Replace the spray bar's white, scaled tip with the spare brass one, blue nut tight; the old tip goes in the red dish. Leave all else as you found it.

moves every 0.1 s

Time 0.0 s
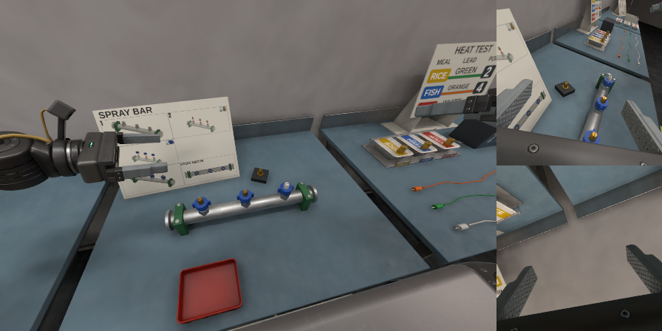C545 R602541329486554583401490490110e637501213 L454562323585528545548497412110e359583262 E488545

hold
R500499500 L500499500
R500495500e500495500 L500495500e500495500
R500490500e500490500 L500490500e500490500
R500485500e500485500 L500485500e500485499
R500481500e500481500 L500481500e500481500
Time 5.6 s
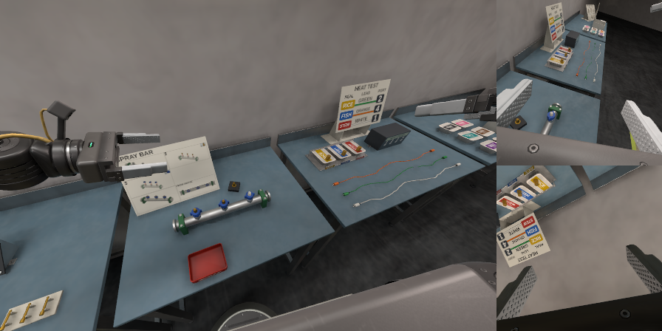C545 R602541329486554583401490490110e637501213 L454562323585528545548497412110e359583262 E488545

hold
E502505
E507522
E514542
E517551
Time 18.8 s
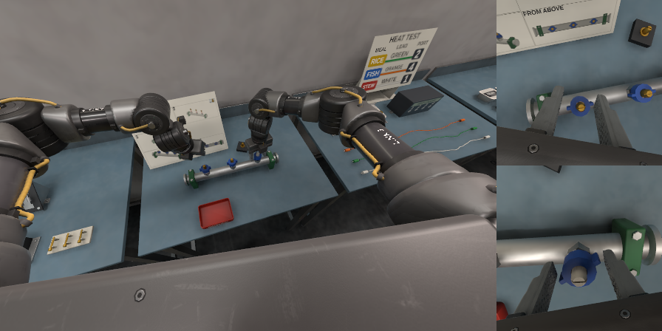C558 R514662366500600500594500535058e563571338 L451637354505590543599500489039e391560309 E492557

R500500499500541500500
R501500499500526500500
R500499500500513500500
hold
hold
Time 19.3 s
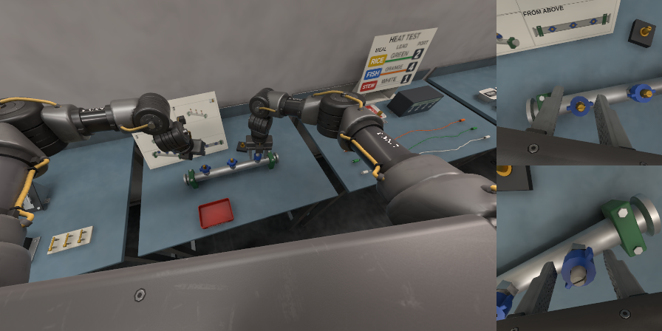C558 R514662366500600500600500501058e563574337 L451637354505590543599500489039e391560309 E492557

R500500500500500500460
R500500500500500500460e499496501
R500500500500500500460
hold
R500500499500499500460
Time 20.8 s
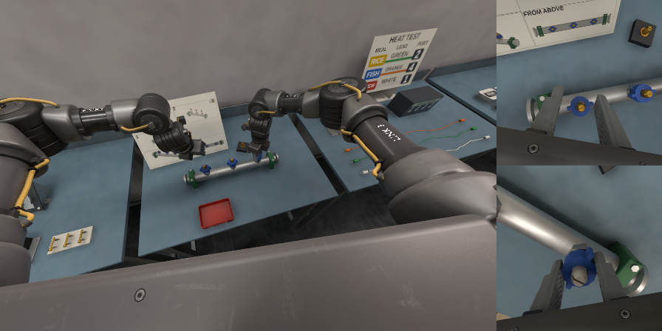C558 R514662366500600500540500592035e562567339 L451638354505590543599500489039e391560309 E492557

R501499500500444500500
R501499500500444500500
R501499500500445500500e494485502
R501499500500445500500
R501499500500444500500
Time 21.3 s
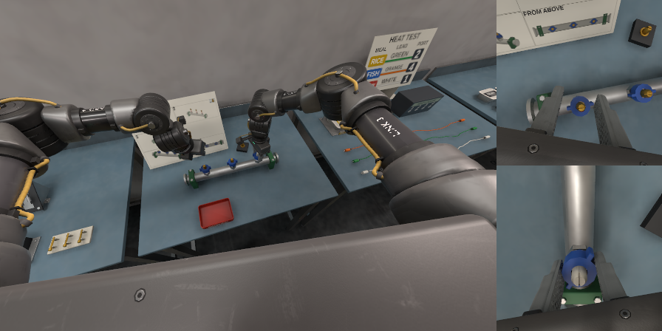C558 R514662366500600500444500583035e559560340 L451637354505590543599500489039e391560310 E492557

R501499500500445500500e492485501
R501499500500445500500
R501499500500445500500e497494500
R501500500500445500500e500500500 L500500500
R501500500500445500500e501502500
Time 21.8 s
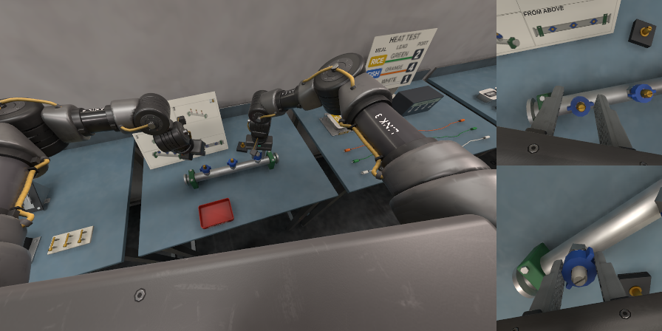C558 R514662366500600500400500497035e557556340 L451638354505590543599500489039e391560309 E492557

R501500500500444500500e502501499
R500500500500445500500
R500500500500445500500e499497499
R500500500500445501500e501501501
R500500500500445501500e503501500
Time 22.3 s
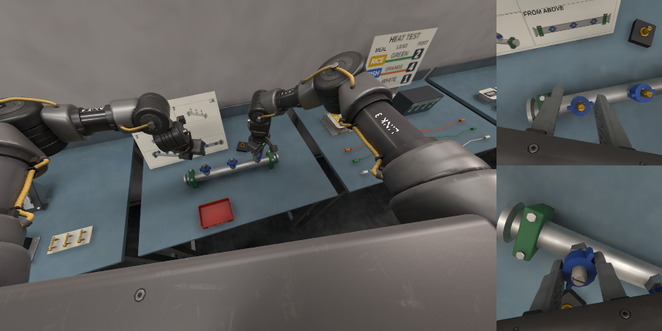C558 R514662366500600500449500414035e556555340 L451637354505590543599500489039e391560309 E492557

R500500500500444500500e499500500
R500500500500445500500e500501500
R500500500500445500500e501501500
R500500500500444500500e500500500
R500500500500444500500e501499499
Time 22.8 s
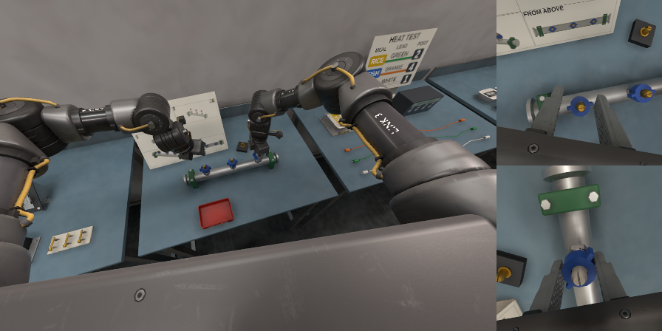C558 R514662366500600500545500411035e556555340 L451637354505590543599500489039e391560309 E492557

R500500499500444500500
R500500499500448500500
R500500499500467500500
R500500499499487500500
hold
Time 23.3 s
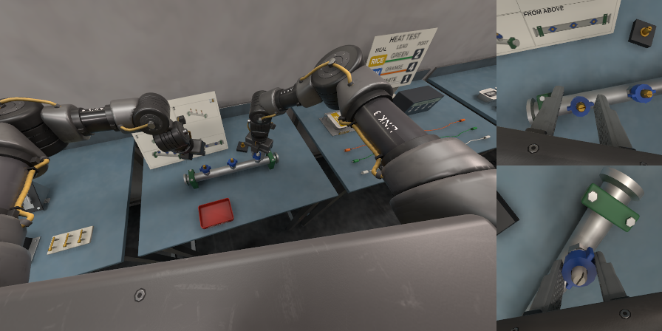C558 R514662366500600500588500452035e555552340 L451637354505590543599500489039e391560309 E492557

hold
R500500499500501500523
hold
hold
R501500500
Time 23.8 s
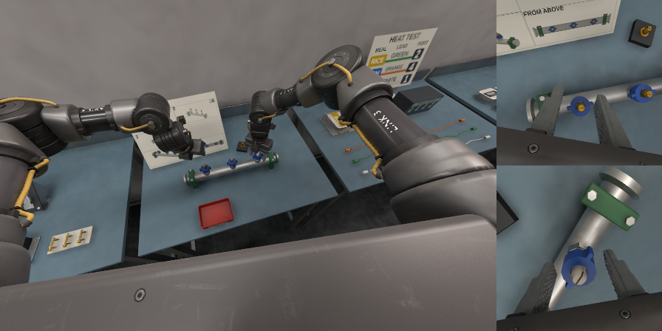C558 R514662366500600500587500451058e555552340 L451637354505590543599500489039e391560309 E492557

R501500500500503500500
R500500500500523500500
R500500500500544500500
R500500501500555500500
R500500501500557500500
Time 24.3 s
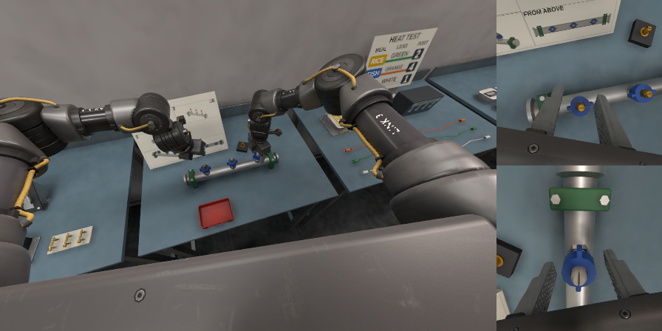C558 R514662366500600500542500409058e557556340 L451637354505590543599500489039e391560309 E492557

R500500500500557500500
R501500499500558500500
R500500500500557500500
R500500500500557500500
R500500500500557500500
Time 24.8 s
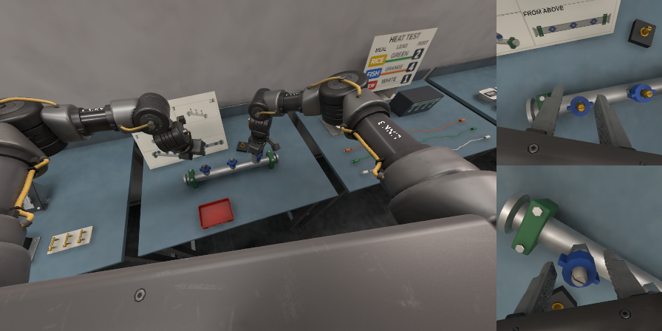C558 R514662366500600500443500418058e561564339 L451637354505590543599500489039e391560309 E492557

R500500500500557500500
R500500499500556500500
R500500500500557500500
R500500500500558500500e500507499
R500500499499557500500
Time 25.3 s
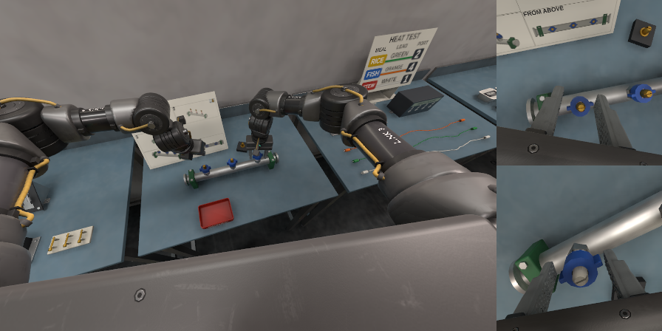C558 R514662366500600500400500507058e563570338 L451637354505590543599500489039e391560309 E492557

R500499500500557499500e498499500
R500500500500558499500e498499500
R499500500500557500500e499498500
R500500500500557500500e500499500
R501500500500557500500e500501500
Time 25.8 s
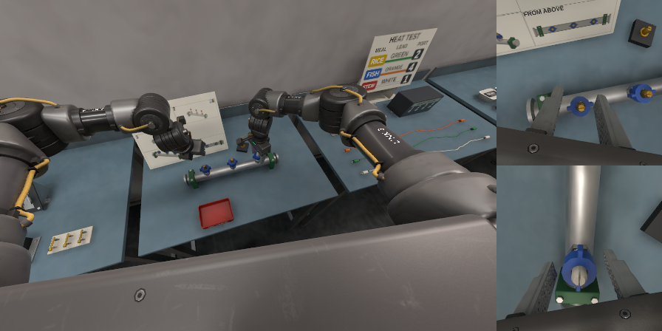C558 R514662366500600500456500590058e563570338 L451637354505590543599500489039e391560309 E492557

R500500500500557500500e500500500
R500500500500558500500e500500500
R500500499500555500500e500500500
R500499499500542500500
R500499500500527500500e500498500
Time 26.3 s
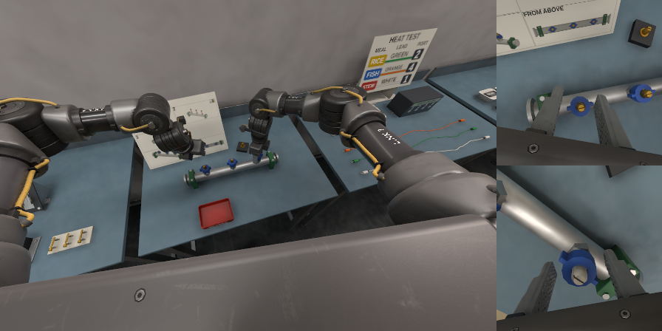C558 R514662366500600500543500590058e563571338 L451638354505590543599500489039e391560309 E492557

R500500500499513500500
R500499500
hold
R500500500500499500460
R500500500500500500460
R500500500500500500460
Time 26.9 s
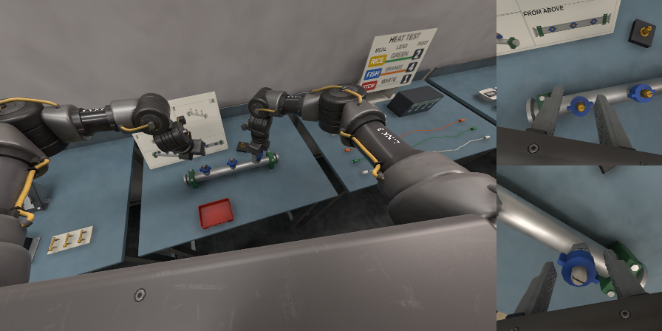C558 R514662366500600499549501587058e562570338 L451638354505590543599500489039e391560309 E492557

hold
R500500500501500500460
R500500500501500500490
R500499500500499500490
R500497500500492500490
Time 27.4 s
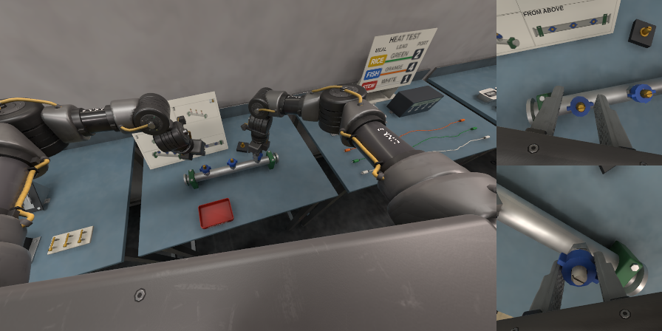C558 R514662366500600499548501588036e562570338 L451638354505590543599500489039e391560309 E492557

R500496500501482500500
R500495500500466500500
R500495500500452500500
R500495500501444501500e497483504
R500495500500442501500
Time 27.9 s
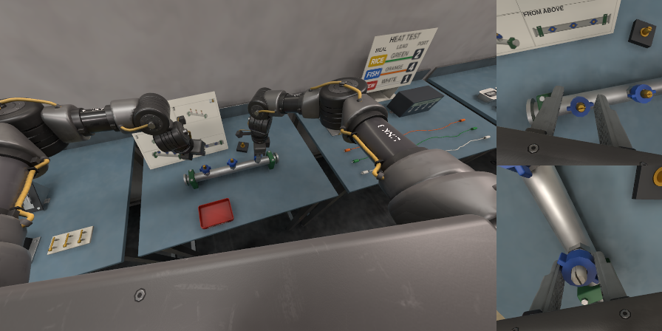C558 R514662366500600499484501599035e562566339 L451638354505590542599500489039e391560309 E492557

R500495500500443500500
R500495500501442500500
R500495500500442501500
R500496499500443500500e493482501
R500496499501443500500e492480501
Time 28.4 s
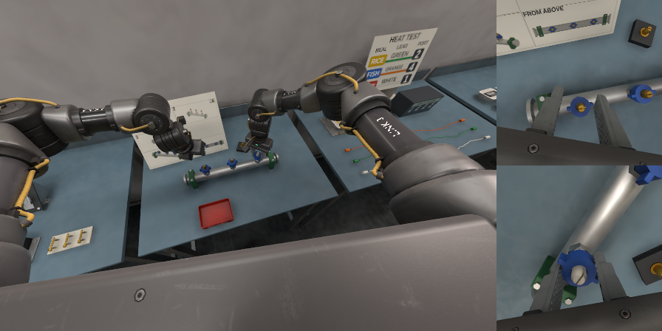C558 R514662366500600499407500537035e558559339 L451638354505590542599500489039e391560309 E492557

R500496499501443501500e494483502
R500496499500442501500e498489500
R500496499500442501500e501495500
R500496499500442501500e504500500
R500496499500443501500e502498501
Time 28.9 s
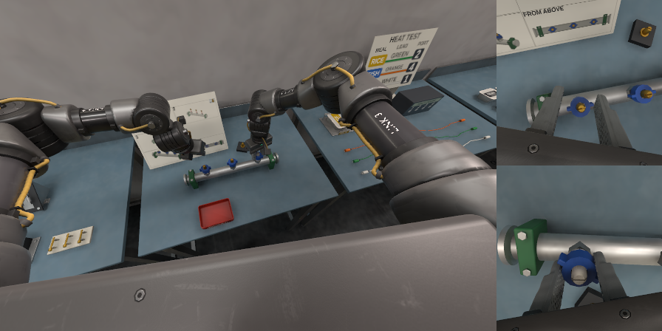C558 R514662366501600500421500438035e556555339 L451638354505590542599500489039e391560309 E492557

R501496499500443501500e503495500
R501496499499443501500e502498501
R501496499499443501500e502496500
R501496499499443501500e503498500
R501496500499442500500e501500500
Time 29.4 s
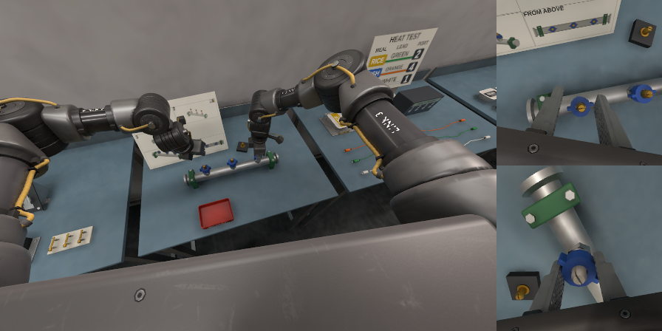C558 R514661366500600500513500401035e557554339 L451637354505590542599500489039e391560309 E492557

R501496500499442500500e500499500
R501496500499442500500e497495500
R501496500500447500500
R501496500500466500500
hold
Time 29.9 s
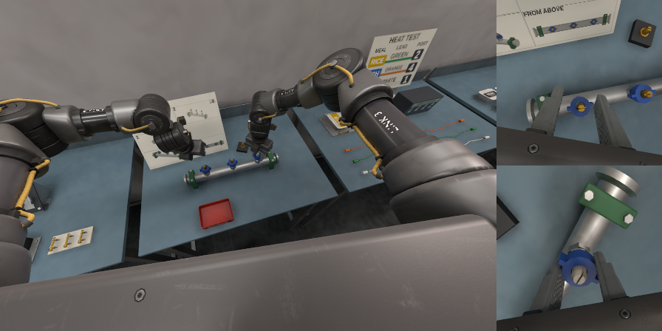C558 R514662366500600500586500450035e556553339 L451638354505590542599500489039e391560309 E492557

hold
hold
R501496500500500500523
hold
hold
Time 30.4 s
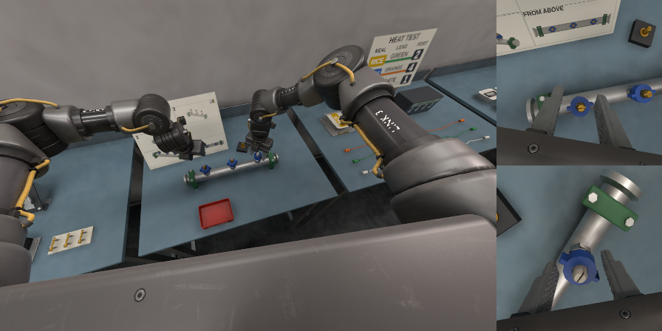C558 R514661366499600500587501451058e556552340 L451638354505590543599500489039e391560309 E492557

hold
hold
hold
R500501499500512499500
R500500499500533499500
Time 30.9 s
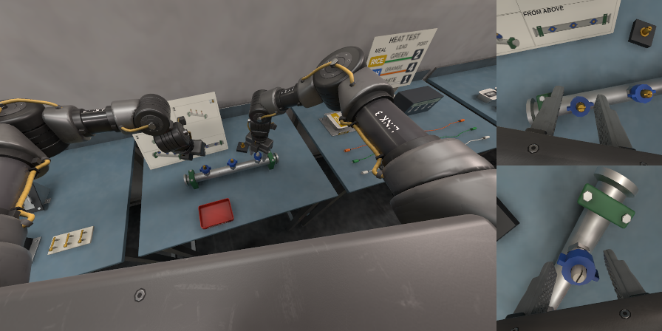C558 R514661366500600500581500441058e556553340 L451638354505590542599500489039e391560309 E492557

R500500500500549500500
R500500501500555500500
R500500500500555500500
R500500500500556500500
R500500500500556500500
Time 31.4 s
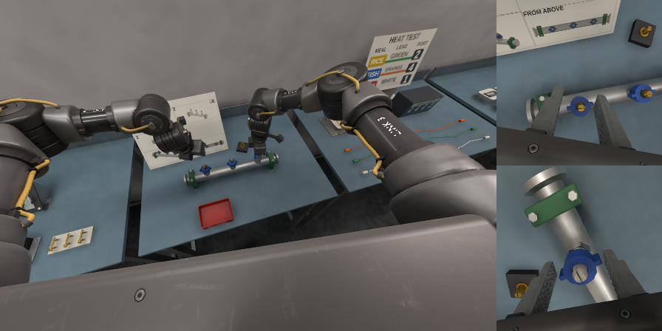C558 R514661366500600499495499400058e559560340 L451638354505590543599500489039e391560309 E492557

R500500499500555500500
R500500499500555500500
R500500500500555500500
R500500500500556500500
R500500500500556500500
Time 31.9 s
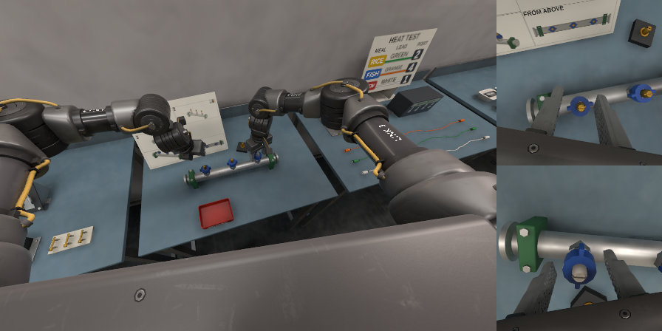C558 R514661366499600500413499451058e562567339 L451638354505590543599500489039e391560309 E492557

R500500500500555499500
R500500500500555499500e498503500
R500500499500554500500e498498502
R500499500500555500500e500498501
R500499499500555500500e501499500
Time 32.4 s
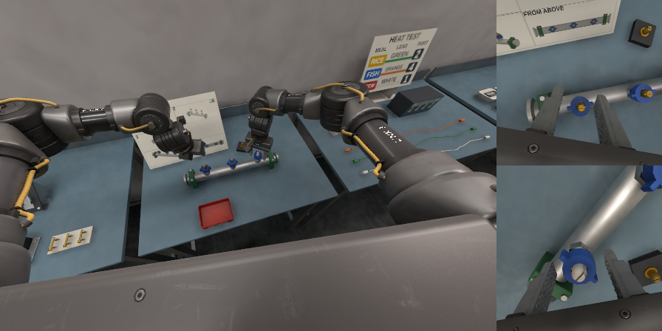C558 R514661366500600500412500547058e563569338 L451637354505590543599500489039e391560309 E492557

R500500499500555500500e500501500
R501500500500555500500e501500500
R501500500500555500500e499499501
R500500500500555500500e500500500
R499500500499555500500e498500500
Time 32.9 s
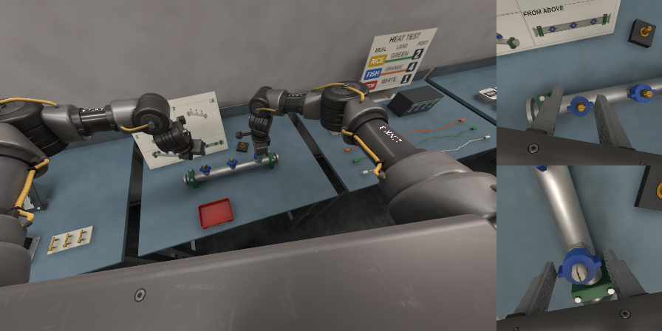C558 R514661366500600500491500600058e563569338 L451637354505590543599500489039e391560309 E492557

R500500500499556500500
R500499500500556500500e500500500
R501500499500556500500
R500499500500555500500e499498501
R500501499500555500500e499498501
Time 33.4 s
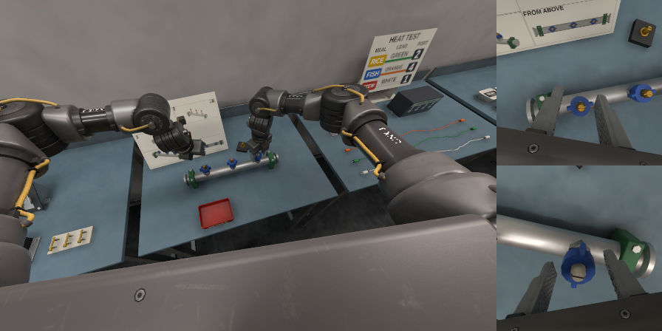C558 R514661366500600500580501561058e563570338 L451638354505590543599500489039e391560309 E492557

R499499500500554500500e498498501
R500501500500548500500
R500502500500534500500
R501502500500519500500
R501501500
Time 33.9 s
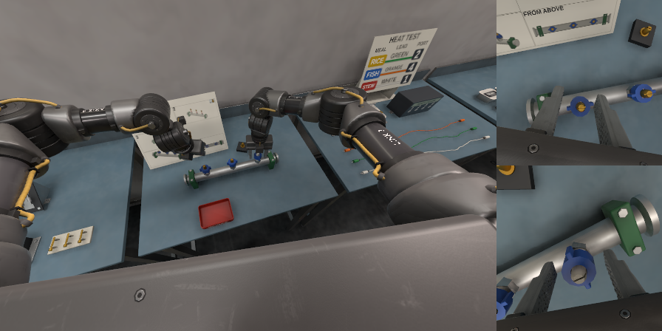C558 R514662366500600500600500502058e563571338 L451638354505590543599500489039e391560309 E492557

R500500500500502500500
hold
R500500499500500500460
R500500499500499500460
R500500500500499500460
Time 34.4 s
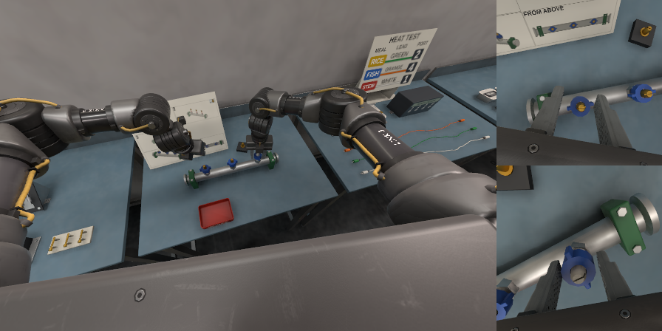C558 R514662366500600500600500502036e563572338 L451638354505590543599500489039e391560309 E492557

R500500500500500500460
R501500500500500500490
R501500500500500500490
R501499500500496500490
R501497500500489500500
R500495500500475500500
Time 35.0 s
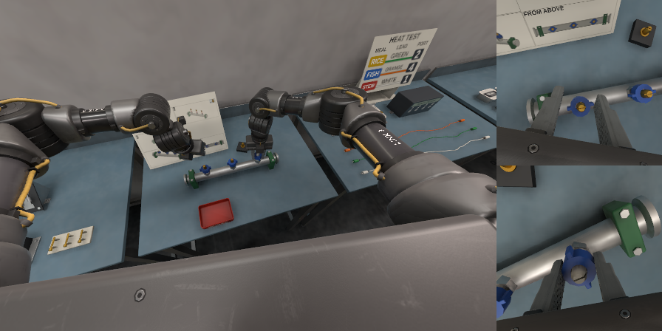C558 R514662366500600500600500509035e563571338 L451638354505590542599500489039e391560309 E492557

R500495500500460500500e498485503
R500495500500449500500
R500495500500445500500
R500495500500445500500
R500496500500446500500
